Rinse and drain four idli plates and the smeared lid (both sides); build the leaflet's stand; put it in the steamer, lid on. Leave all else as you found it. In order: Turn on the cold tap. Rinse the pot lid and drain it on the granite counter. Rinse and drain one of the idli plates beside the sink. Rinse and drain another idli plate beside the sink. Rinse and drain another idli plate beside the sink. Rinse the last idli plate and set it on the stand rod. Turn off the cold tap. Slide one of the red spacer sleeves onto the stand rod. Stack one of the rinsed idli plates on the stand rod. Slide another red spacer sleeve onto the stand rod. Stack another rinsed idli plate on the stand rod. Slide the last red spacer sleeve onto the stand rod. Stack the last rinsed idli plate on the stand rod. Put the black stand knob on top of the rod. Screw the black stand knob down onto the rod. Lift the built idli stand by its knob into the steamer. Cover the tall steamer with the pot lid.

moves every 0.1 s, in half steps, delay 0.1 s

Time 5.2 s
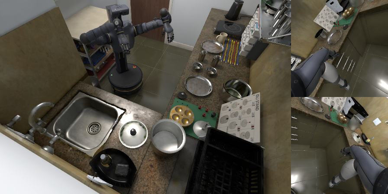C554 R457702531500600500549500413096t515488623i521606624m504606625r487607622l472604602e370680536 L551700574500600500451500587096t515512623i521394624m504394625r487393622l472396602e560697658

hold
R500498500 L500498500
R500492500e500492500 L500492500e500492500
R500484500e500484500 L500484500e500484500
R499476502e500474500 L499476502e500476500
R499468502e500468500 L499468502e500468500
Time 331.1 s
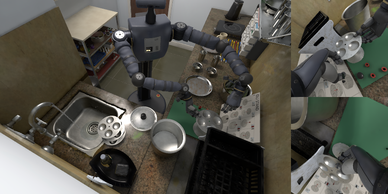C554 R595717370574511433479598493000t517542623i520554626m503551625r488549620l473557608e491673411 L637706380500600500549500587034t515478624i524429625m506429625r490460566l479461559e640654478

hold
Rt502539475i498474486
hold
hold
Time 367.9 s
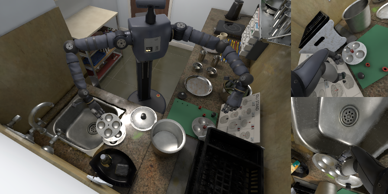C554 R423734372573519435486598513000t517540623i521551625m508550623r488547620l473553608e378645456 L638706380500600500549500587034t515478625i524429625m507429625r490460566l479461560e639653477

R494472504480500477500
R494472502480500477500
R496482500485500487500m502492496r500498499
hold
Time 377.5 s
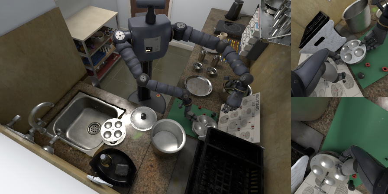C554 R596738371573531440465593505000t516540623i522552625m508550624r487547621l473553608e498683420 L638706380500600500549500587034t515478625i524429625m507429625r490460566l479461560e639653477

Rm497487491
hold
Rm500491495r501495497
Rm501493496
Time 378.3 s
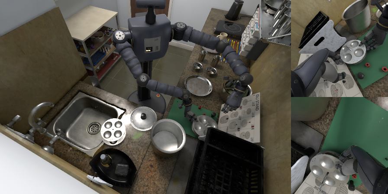C554 R596738371573531439465594505000t516541623i520553625m503551624r488548622l473553608e498683420 L636707382500600500551500586034t515478625i524429625m507429625r490460566l479461560e640654479

Rt500498500i501501500m499501500r499502500l500502500 L443538566502520500500
R500496500t500497500i501503500m499503500r500503500l500504500 L441540566500520502500
Rt499497500i500504500m499504500r500504500l500505500 L440544564500516502500
R500496500t499491500i500509499m499511500r501509499l499510501 L440546562498514502500e513502547
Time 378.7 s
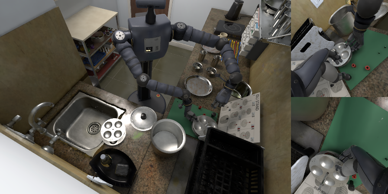C554 R596738371573531440465593505003t516537623i522556625m502553624r487551622l473556608e498683420 L623715396500600501563499578034t515478625i524429625m507429625r490460566l479461560e644657490

R498496502t499493501i499507500m501513500 L446554558498514502500e509506539
R492496505t499496501m501513501r500509500l500507500 L452560552500514500500
R477496518m502509501r500507501l500503500 L468576534500510500500
R458500531m503506501 L485586513
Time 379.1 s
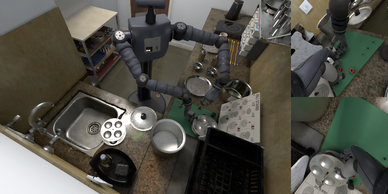C554 R594737373573531439465593505020t515530624i521563625m503567625r488562621l473565609e495684418 L614729406500600500570500572034t515478625i524429625m507429625r490460566l479461560e645659496

R444498536m503502501 L496560500
R436498535502502500500m501498500 L498522498
R418492526504506498500m499495500 L500500500
R401486519506508496500m498495500
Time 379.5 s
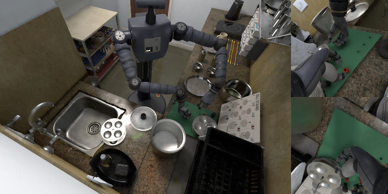C554 R580736380572532439465594507020t515530624i521563625m505567625r488564622l472566609e479687413 L613737406500600500570500571034t515478625i524429625m507429625r490460566l479461560e644663495

R391484512508510495500
R388484510508510497500
R389486512508510499500m500499500
R391484514510510499500
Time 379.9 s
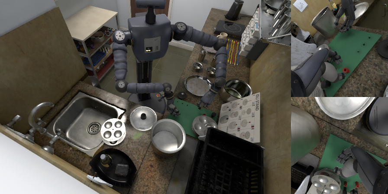C554 R557733383569534435468594515018t515530624i521563625m504564625r488564622l472566609e457688410 L613736406500600500570500571034t515478625i524429625m507429625r490460566l479461560e644663495

R391482512510510499500
R388482510510510499500
R388486510510510501500
R388486508510510501500 L500500500
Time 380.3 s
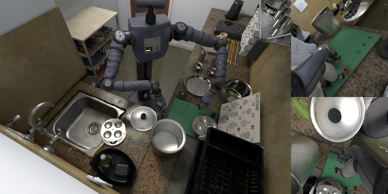C554 R533729385564539433469592524018t515530624i521563625m504563625r488564622l472566609e435684411 L613736406500600500570500571034t515478625i524429625m507429625r490460566l479461560e644663495

R388488506512512501500
R388490506512512503500
R390492504512512503500
R390494500512514503500
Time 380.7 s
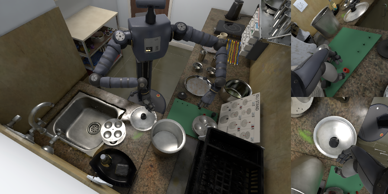C554 R509727387558545432470589534018t515530624i521563625m504563625r488564622l472566609e414677418 L613736406500600500570500571034t515478625i524429625m507429625r490460566l479461560e644663495

R390500500512516503500
R390506500510518503500
R392510500508522501500
R392514502506524502500
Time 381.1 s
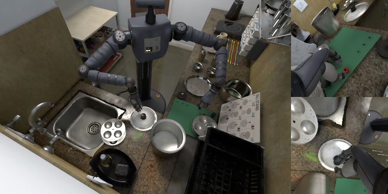C554 R485729386547552429475586545018t515530624i521563625m504563625r488564622l472566609e397669429 L613736406500600500570500571034t515478625i524429625m507429625r490460566l479461560e644663495

R392518508506528502500
R395520512504530502500
R395522514500532504500
R395524517498534504500
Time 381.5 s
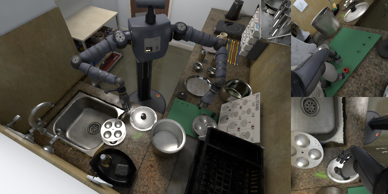C554 R461733388530554421484584552018t515530624i521563625m504563625r488564622l472566609e385661442 L613736406500600500570500571034t515478625i524429625m507429625r490460566l479461560e644663495

R399524521498536504500
R405526519498536504500
R433540491498526502500
R465552460498514502500
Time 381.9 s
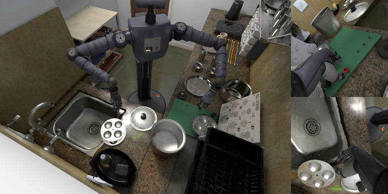C554 R441739390509553416495585553018t515530624i521563625m504563625r488564622l472566609e381655450 L613736407500600500570500571034t515478625i524429625m507429625r490460566l479461560e644663495

R487540463500506500500
R497516482
hold
hold
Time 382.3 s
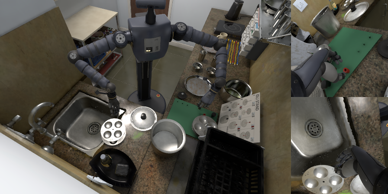C554 R439744385507553416496585553018t515530624i521563625m504563625r488564622l472566609e382659447 L613737406500600500570500571034t515478625i524429625m507429625r490460566l479461560e644663495

hold
hold
R500502498
L498500498
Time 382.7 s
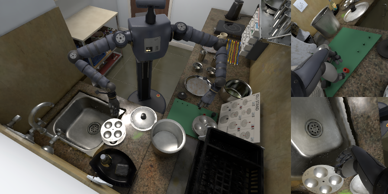C554 R439744385507553416496585553018t515530624i521563625m504563625r488564622l472566609e382659447 L613736406500600500570500571034t515478625i524429625m507429625r490460566l479461560e644663495

hold
hold
hold
R507504483t500499500i500501500m500501500r500501500l500501500 L502516498
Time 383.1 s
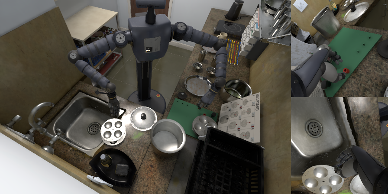C554 R439744385507553416496585553018t515530624i521563625m504563625r488564622l472566609e382659447 L613736406500600500570500572034t515478625i524429625m507429625r490460566l479461560e644663495

R512508469 L502532498
R510506467 L502536498
R504502472 L502532500
R502498474 L500526502
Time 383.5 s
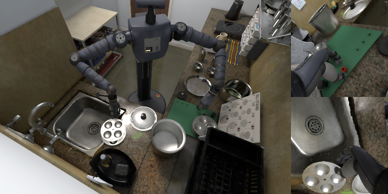C554 R441746379507553416496585553020t515530624i521564625m504564625r488565622l472567609e384662444 L614743406500600500570500572034t515478625i524429625m507429625r490460566l479461560e643666494

R502498476 L498524502
R502500476 L500514500
R502500478 L500506500
R501500486
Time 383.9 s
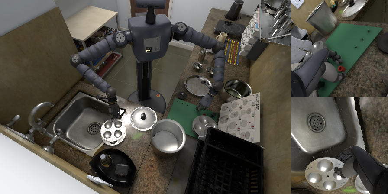C554 R442745374507553416496585553020t515530624i521564625m504564625r488565622l472567609e386663442 L613746406500600500570500572034t515478625i524429625m507429625r490460566l479461560e642667493

hold
hold
hold
hold
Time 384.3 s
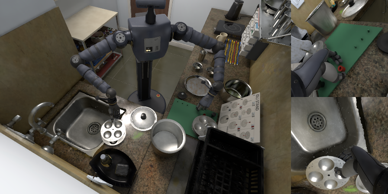C554 R442745373507553416496585553020t515530624i521564625m504564625r488565622l472567609e386664442 L613746406500600500570500572034t515478625i524429625m507429625r490460566l479461560e642667493

hold
Rt500505500i500495500m500495500r500495500l500495500 Lt500494500i500508500m500504500
Li500510500
Rt500505500i500495500m500499500r500494500l500495500 Li500505500m500504500
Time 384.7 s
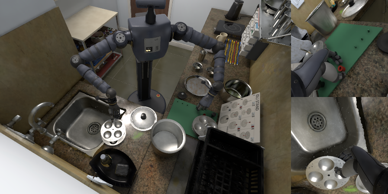C554 R442745373507553416496585553013t515533624i521561626m504561626r488562622l472563609e386664442 L613746406500600500570500571026t515474625i524435625m507432625r490460566l479461560e642667493

Rt500505500i500494500m500503500r500499500l500495500 Lt500495500i500504500m500504500
Rt500504500i500495500m500503500l500495500 Lt500496500m500504500
Rt500505500i500494500l500495500 Li500502500m500504500
Rt500505500i500500499l500495500 Lt500492498i499504499m500504499r500500499l500500499
